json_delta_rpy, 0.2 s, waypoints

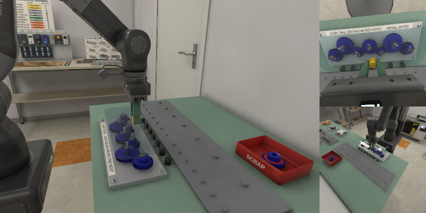R 437 -3 69, 0 0 -100, 1 100 0, 21. Base. Camera 310 -550 323, 33 87 -35, 94 -34 3

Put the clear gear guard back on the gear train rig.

{"arm": {"position": {"x": 0.0, "y": -0.3, "z": -8.4}, "rotation": {"roll": -0.1, "pitch": 0.1, "yaw": 0.0}, "grip": 0.00}, "base": {"forward": 0.1, "left": 0.1, "turn_left": 0.0}}
